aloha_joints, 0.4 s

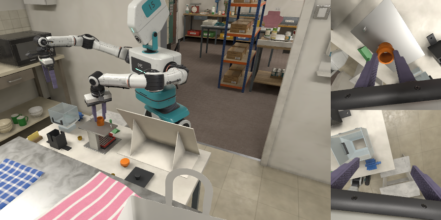R joints 117 40 -113 55 -71 98 -168, 570 -380 278, 0 0 -100, 0 -100 0, 128. L joints 105 27 -102 93 -69 72 145, 467 39 172, -3 -24 -97, 99 -13 0, 38. Torso joints 318. Base. Camera 889 1083 810, -57 -66 -48, -76 66 0
[1.825, 0.465, -1.781, 1.623, -1.209, 1.263, 2.533, 0.29, 2.040, 0.693, -1.966, 0.957, -1.233, 1.709, -2.925, 1.00, 0.318, 0.000, 0.000, 0.000]

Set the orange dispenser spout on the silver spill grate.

[1.785, 0.467, -1.805, 1.632, -1.246, 1.220, 2.534, 0.00, 2.040, 0.693, -1.966, 0.957, -1.233, 1.709, -2.925, 1.00, 0.318, 0.000, 0.000, 0.000]
